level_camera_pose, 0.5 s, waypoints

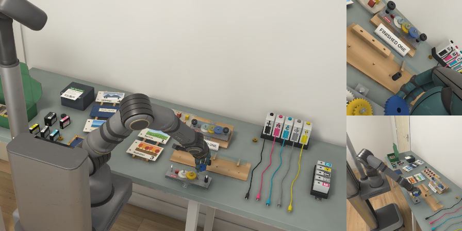R 181 1091 1266, 0 100 0, 55 0 83, 28, tips 13 18 104, 20 59 105, 6 59 105. Base. Camera 1166, 4 56 83, 100 -7 0
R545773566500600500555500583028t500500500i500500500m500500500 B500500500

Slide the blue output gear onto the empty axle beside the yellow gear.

R543775565500600500555500583014t501511498i499494499m500494498
